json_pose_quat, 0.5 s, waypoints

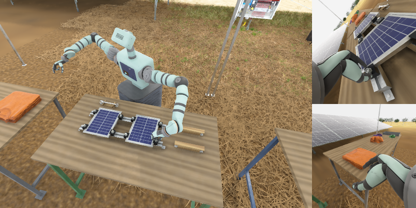R 517 -470 191, 49 50 -71, 71 -70 0, 35, tips 13 7 105, 13 71 105, 5 36 62. L 380 573 78, 4 -4 -100, -63 77 -6, 12, tips 13 -22 105, 13 -57 105, 5 -36 62. Base. Camera 821 941 966, -54 -47 -70, -67 74 3
{"right": {"position": [0.517, -0.470, 0.191], "rotation": [0.148, -0.854, -0.358, -0.348], "gripper": 0.035, "thumb": [0.013, 0.007, 0.105], "index": [0.013, 0.071, 0.105], "middle": [0.005, 0.036, 0.062]}, "left": {"position": [0.380, 0.573, 0.078], "rotation": [0.012, -0.335, 0.942, -0.026], "gripper": 0.012, "thumb": [0.013, -0.022, 0.105], "index": [0.013, -0.057, 0.105], "middle": [0.005, -0.036, 0.062]}, "base": [0.000, 0.000, 0.000]}

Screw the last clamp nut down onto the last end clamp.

{"right": {"position": [0.517, -0.471, 0.191], "rotation": [0.147, -0.855, -0.357, -0.346], "index": [0.013, 0.072, 0.105], "middle": [0.005, 0.037, 0.062]}, "left": {"rotation": [0.008, -0.367, 0.930, -0.023], "gripper": 0.001, "thumb": [0.013, -0.031, 0.105], "index": [0.013, -0.050, 0.105], "middle": [0.005, -0.037, 0.063]}, "base": [0.001, -0.001, -0.001]}
